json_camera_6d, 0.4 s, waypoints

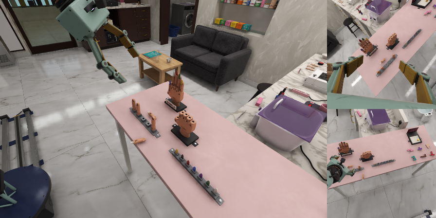R -137 -168 583, 50 56 66, -23 82 -53, 140. Camera 1395, 3 -76 -65
{"arm": {"position": [-0.137, -0.168, 0.583], "rotation": [0.836, -0.114, -0.536, -0.226, 0.819, -0.527], "gripper": 0.140}}

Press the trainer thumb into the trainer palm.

{"arm": {"position": [-0.056, -0.067, 0.640], "rotation": [0.810, -0.172, -0.561, -0.346, 0.633, -0.693], "gripper": 0.140}}
